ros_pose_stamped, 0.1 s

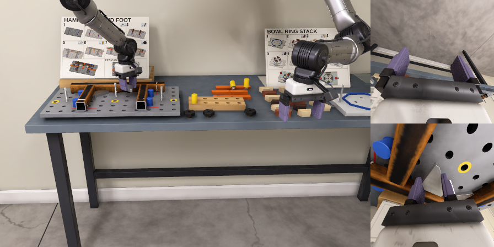R -174 -416 81, 0 0 -100, 59 -81 0, 38. L 446 50 180, 0 0 -100, 0 -100 0, 94. Base. Camera 1278 -462 593, -88 18 -44, 20 98 0
right_pose: {position: {x: -0.1735, y: -0.4161, z: 0.0811}, orientation: {x: 0.952, y: 0.308, z: 0.002, w: 0.000}}
right_gripper: {position: 0.0376}
left_pose: {position: {x: 0.4459, y: 0.0496, z: 0.1795}, orientation: {x: -1.000, y: 0.000, z: 0.000, w: 0.000}}
left_gripper: {position: 0.0940}
base: {forward: 0.0000, left: 0.0000, turn_left: 0.000}

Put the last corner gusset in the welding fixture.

right_pose: {position: {x: -0.1728, y: -0.4162, z: 0.0610}, orientation: {x: 0.952, y: 0.307, z: 0.002, w: 0.001}}
right_gripper: {position: 0.0002}
left_pose: {position: {x: 0.4459, y: 0.0495, z: 0.1796}, orientation: {x: -1.000, y: 0.000, z: 0.000, w: 0.000}}
base: {forward: 0.0001, left: 0.0001, turn_left: 0.000}
